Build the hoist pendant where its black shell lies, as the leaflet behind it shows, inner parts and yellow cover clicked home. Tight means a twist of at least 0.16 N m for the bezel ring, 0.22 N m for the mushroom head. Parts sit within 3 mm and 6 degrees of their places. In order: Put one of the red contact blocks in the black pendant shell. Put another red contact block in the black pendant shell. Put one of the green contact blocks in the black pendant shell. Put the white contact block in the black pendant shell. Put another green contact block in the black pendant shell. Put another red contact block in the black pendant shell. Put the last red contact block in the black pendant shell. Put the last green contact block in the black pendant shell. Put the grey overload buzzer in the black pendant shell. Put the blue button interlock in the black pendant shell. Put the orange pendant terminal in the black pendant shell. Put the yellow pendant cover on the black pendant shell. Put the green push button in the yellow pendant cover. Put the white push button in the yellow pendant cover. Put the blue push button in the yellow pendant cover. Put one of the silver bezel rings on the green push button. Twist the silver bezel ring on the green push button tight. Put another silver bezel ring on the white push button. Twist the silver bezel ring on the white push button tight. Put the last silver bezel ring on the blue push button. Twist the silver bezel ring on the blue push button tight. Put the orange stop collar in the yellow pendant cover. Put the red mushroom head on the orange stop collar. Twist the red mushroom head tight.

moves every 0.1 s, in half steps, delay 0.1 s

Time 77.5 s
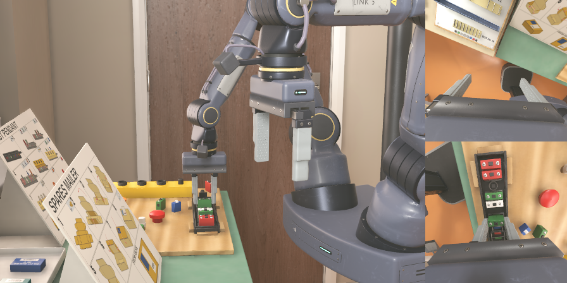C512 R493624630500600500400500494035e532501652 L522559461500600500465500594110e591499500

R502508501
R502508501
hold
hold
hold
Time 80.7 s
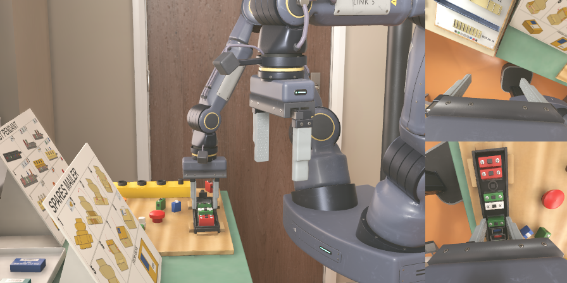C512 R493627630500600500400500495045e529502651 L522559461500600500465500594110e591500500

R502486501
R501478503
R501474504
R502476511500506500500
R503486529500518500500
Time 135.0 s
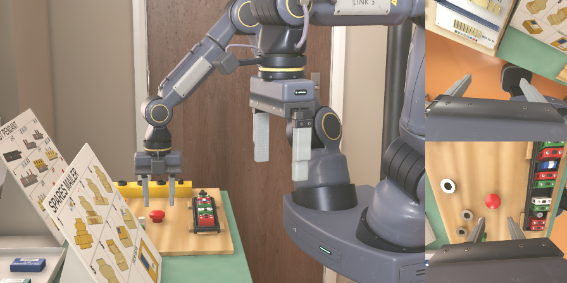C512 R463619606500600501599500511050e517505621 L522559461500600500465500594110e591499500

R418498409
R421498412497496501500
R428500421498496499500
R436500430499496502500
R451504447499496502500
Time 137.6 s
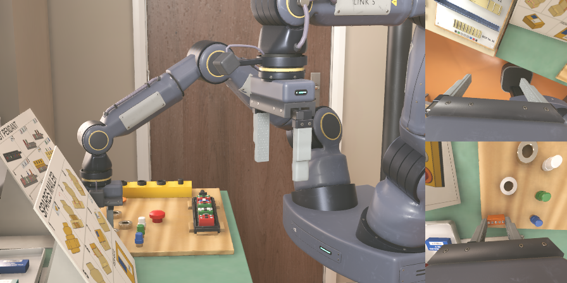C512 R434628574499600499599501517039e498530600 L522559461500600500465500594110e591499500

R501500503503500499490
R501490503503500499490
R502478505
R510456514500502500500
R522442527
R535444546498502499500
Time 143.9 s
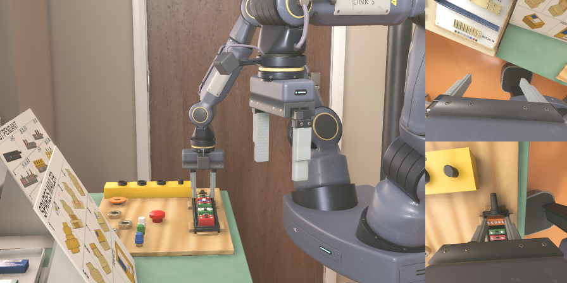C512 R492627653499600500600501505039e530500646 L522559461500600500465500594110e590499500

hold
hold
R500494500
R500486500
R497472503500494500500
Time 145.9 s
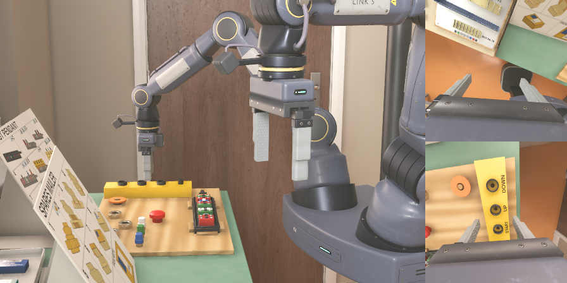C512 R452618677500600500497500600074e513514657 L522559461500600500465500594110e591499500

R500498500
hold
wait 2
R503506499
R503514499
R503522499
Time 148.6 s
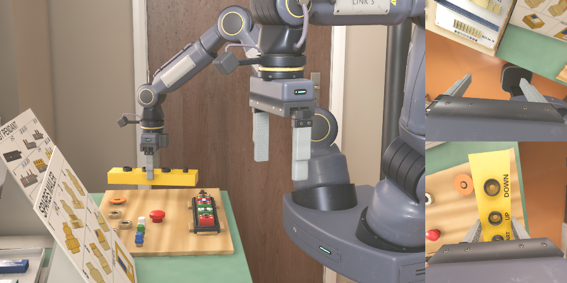C512 R457616670499600500517500599062e516510654 L522559461500600500465500593110e591499500

R576490410498580499500
R580496405499584497500
R582498402501586498500
R581498403500586500500
R578498411498584499500
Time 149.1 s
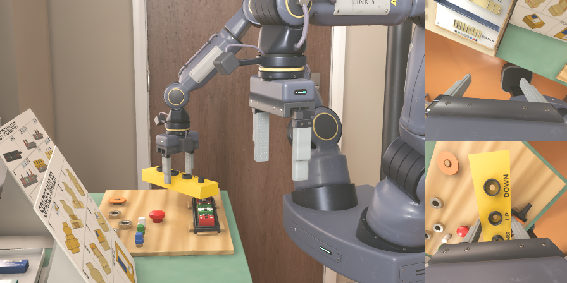C512 R477614646500600501579500561062e531500647 L522559461500600500465500593110e591499500

R571498419498576499500
R556500433498562499500
R540502453498544499500
R528508470500528500500
R514522486500514500500
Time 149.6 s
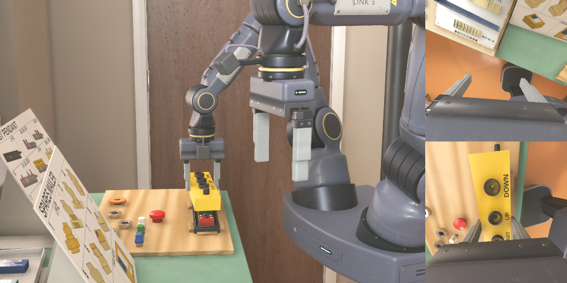C512 R492615628500600500600500510062e540496645 L522559461500600500465500594110e590499500

R506532496
R502528501
R501520503
R502508501
R502502501
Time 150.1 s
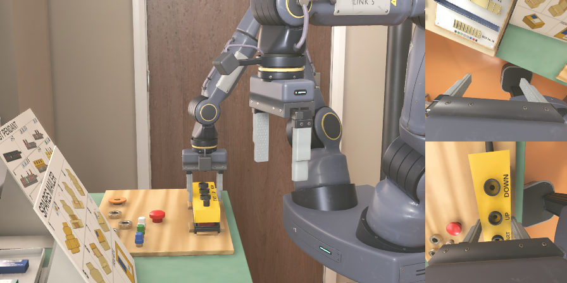C512 R493621627500600500600500506062e534497640 L522559461500600500465500594110e591499500

hold
hold
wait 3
R499502502
R499506502500502500500
R501508503
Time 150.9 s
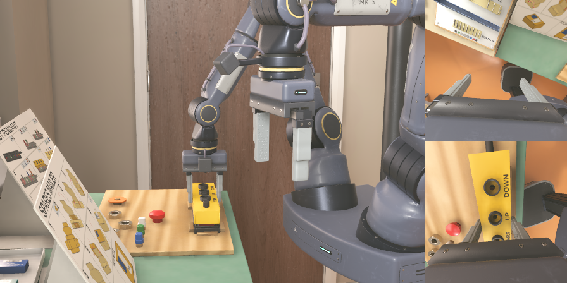C512 R493622627500600500600500506062e534497640 L522559461500600500465500594110e591499500

R502508501
R502506501
R502506501
R502508501
R502510501
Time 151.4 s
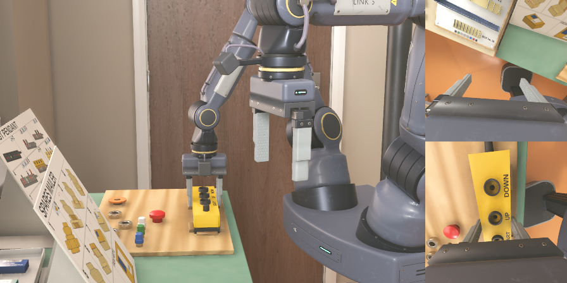C512 R493624627500600501600500505062e531498638 L522559461500600500465500594110e591499500

R502516501
R502522501
R502522501
hold
R502514501
R502504501
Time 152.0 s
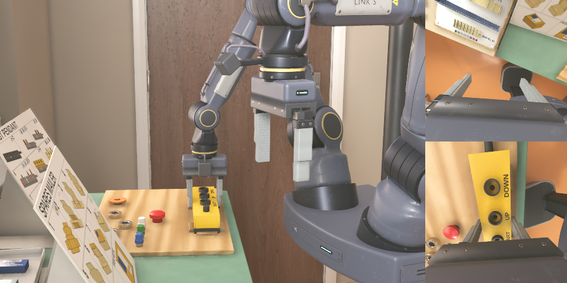C512 R493625627500600501600500505062e530498638 L523559461500600500465500594110e590499500

R502498501
R502492501
hold
hold
R502500501
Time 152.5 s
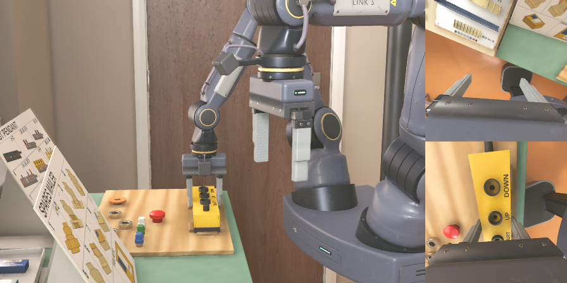C512 R493624627500600500600500505062e531498638 L522559461500600500465500593110e590500500

R500504500
hold
hold
R500502500500500500510
R502502501500500500507
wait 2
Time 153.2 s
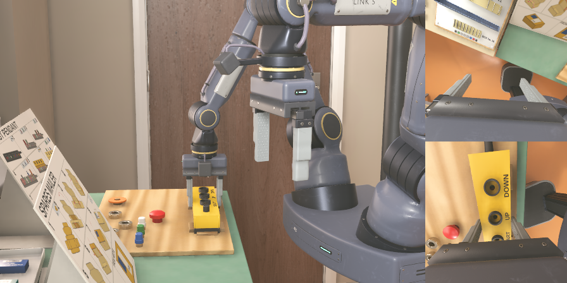C512 R493625627500600500600500505062e531498638 L522559461500600500465500594110e590499500

hold
R501500503
R501496503
R502486501
R502474501
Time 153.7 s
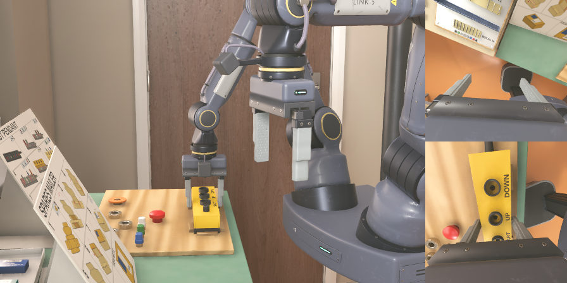C512 R493625627500600500600500505069e531498638 L522559461500600500465500593110e591499500

R500462500
R496456494500500500490
R481468481
R466486465500500500460
R443496444
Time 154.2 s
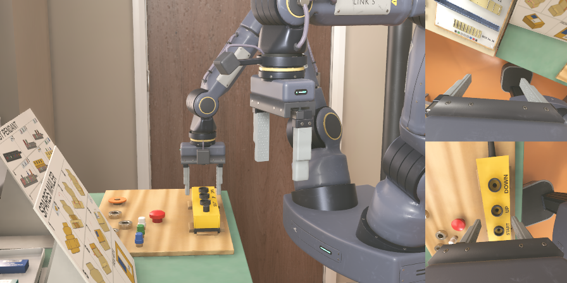C512 R491616625500600500600500505069e537496642 L522559461500600500465500594110e591499500

R428498428
R414500412
R409500408
R414500414
R421500419
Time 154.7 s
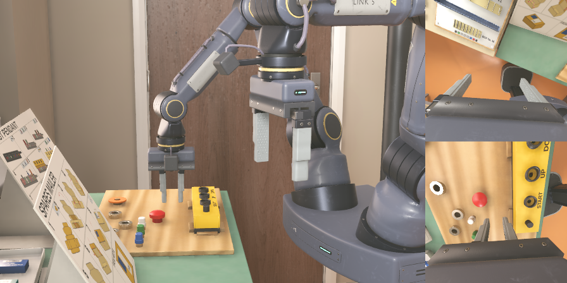C512 R471616605500600501600500505029e523502625 L522559461500600500465500594110e591499500

R438510436
R456518457
R476522477
R490520492
R497510501
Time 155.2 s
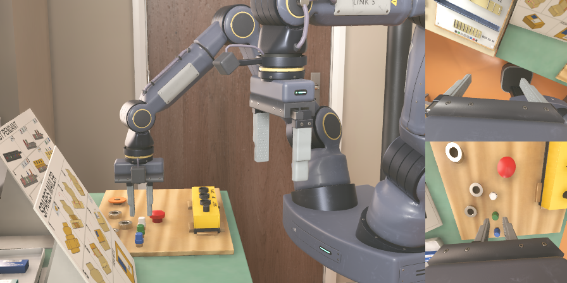C512 R456619590500600501600499505029e512510613 L522559461500600500465500594110e591499500

R501502503
hold
hold
hold
R502506501
R502514501
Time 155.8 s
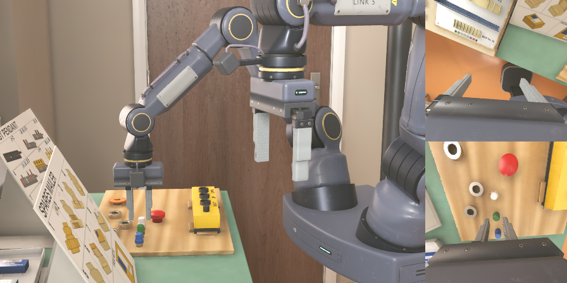C512 R456621590500600500600500505029e511511612 L522559461500600500465500594110e591499500

R502520501
R502522501
R502518501
R502514501
R502508501
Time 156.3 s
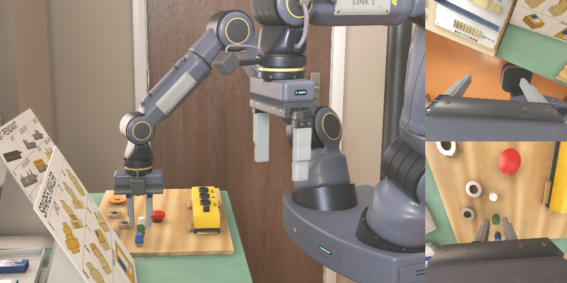C512 R456625590500600501600500505029e509513611 L522559461500600500465500594110e591499500

R502504501498500499471
hold
hold
hold
hold
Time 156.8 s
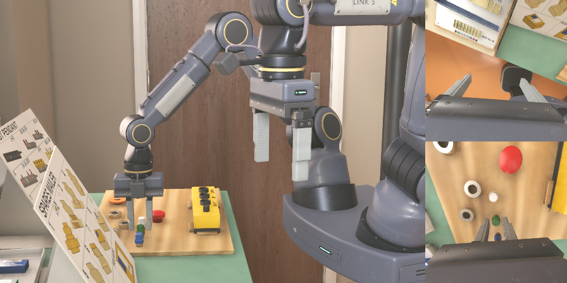C512 R456627589500600500600500505029e508514611 L522559461500600500465500594110e591499500

hold
hold
R501488503
R503476503
R512454508
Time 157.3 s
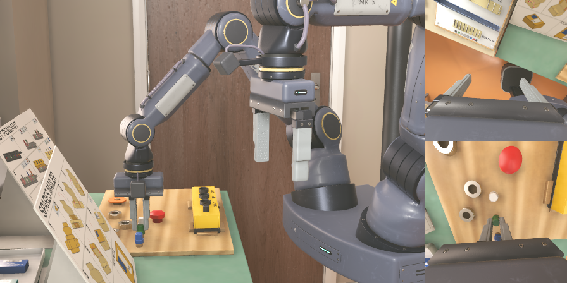C512 R456626590500600500600500505015e509513611 L522559461500600500465500594110e591499500

R526438518
R544428532
R560432547
R579448560
R589470567
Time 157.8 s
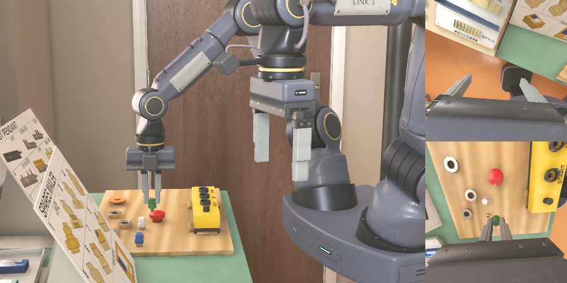C512 R464611596500600499600500505015e521503620 L522559461500600500465500594110e591499500

R595486572
R594496569
R580506560
R564512548
R542524532
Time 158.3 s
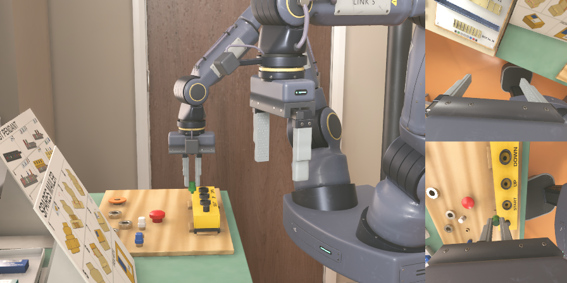C512 R487607613500600499600500505015e539495639 L522559461500600500465500594110e591499500

R524532517
R512528508
R503518503
R501510503
hold
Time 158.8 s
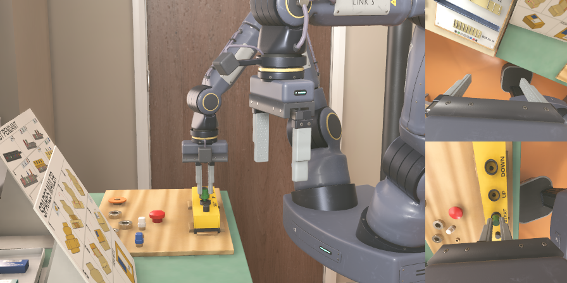C512 R493614618500600500600500505015e539496640 L522559461500600500465500594110e590499500

hold
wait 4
R503502499
R503504499
R503506499
R502506501
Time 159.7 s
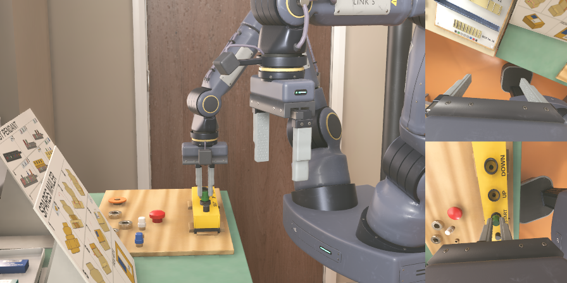C512 R493615617500600500600500505015e538496639 L522559461500600500465500594110e591499500

hold
R502502501
hold
hold
hold
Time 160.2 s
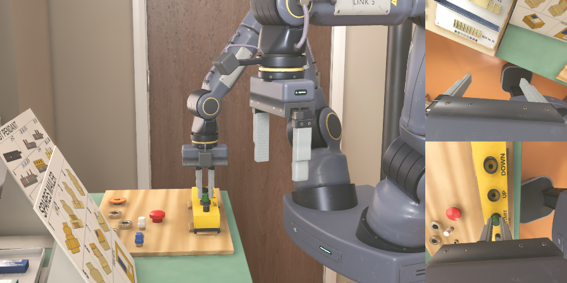C512 R494616617500600500600500505015e537496638 L522559461500600500465500594110e591499500

R502500501
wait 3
R499502502
R499506502
R502506501
R502504501499500502510
R502502501499500502509
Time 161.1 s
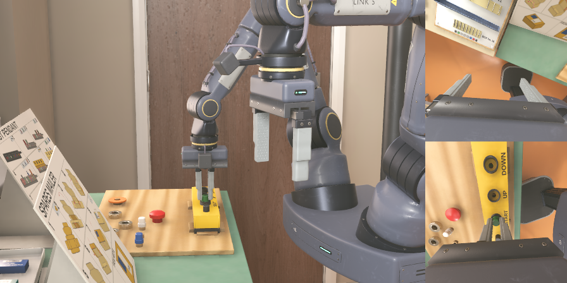C512 R493617617500600500600500505015e536496637 L522559461500600500465500594110e591499500

hold
hold
R502496501
R502488501
R499478502
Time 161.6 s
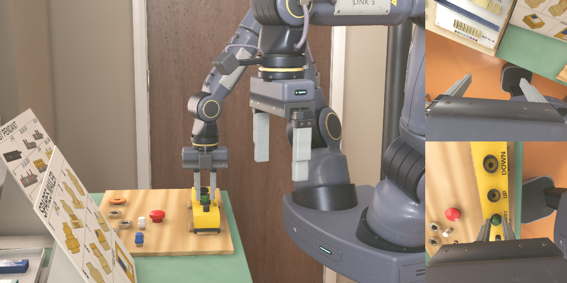C512 R493617617500600500600500505024e536496637 L522559461500600500465500594110e591499500

R488468498
R474464491500500500503
R451474483
R428488475500500500504
R410498468
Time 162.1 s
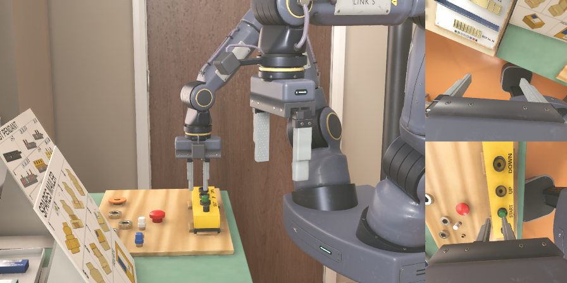C512 R487610615500600499600500505024e537496638 L522559461500600500465500594110e590499500

R394502463e426530446
R400512465e424536452
R413526469
R432538476
R450542485
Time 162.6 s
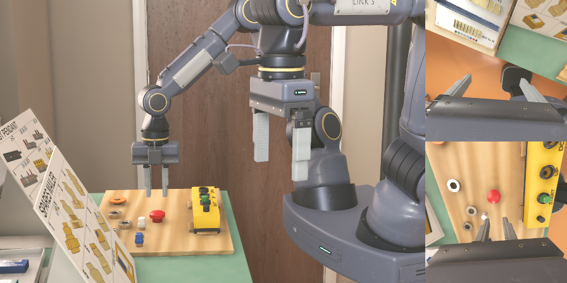C512 R462613606500600500600500505028e519504624 L522559461500600500465500594110e591499500

R475532493
R492520497
R500510500
hold
hold
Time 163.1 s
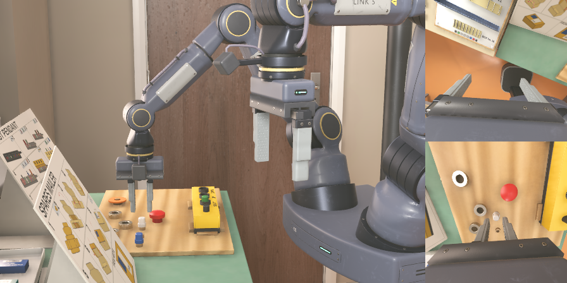C512 R455621603500600500600500505028e511509620 L522559461500600500465500594110e591499500

hold
hold
R502506501
R502514501
R503520499
R503520499
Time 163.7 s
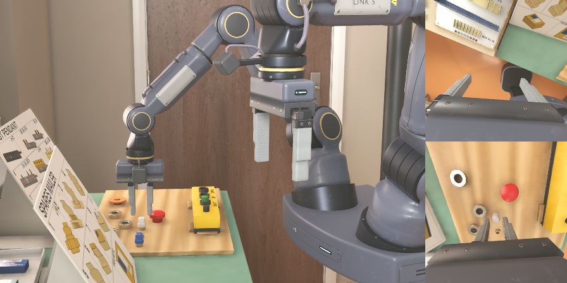C512 R455623603500600500600500505028e510510619 L522559461500600500465500594110e591499500

R502516501
R501512503
R501508503
R500504500500500500472
R500500500
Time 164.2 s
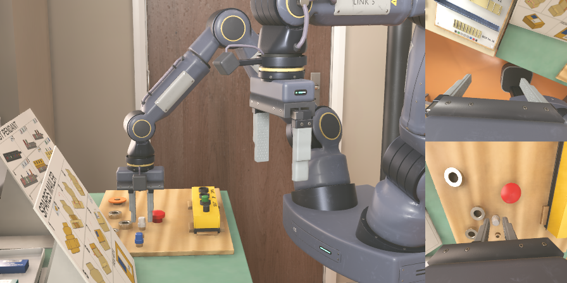C512 R455627603500600500600500505028e508512618 L522559461500600500465500594110e591499500

hold
hold
hold
hold
hold
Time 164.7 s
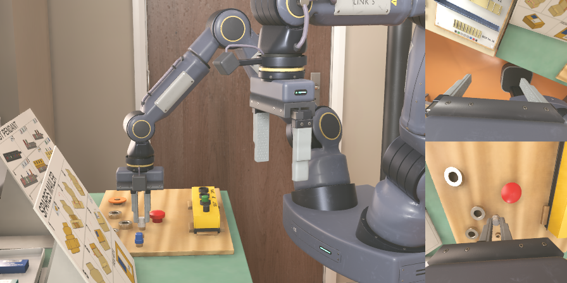C512 R455627603500600500600500505015e508512618 L522559461500600500465500594110e591499500

R501488503
R503476503
R514454509
R526436518
R544430531
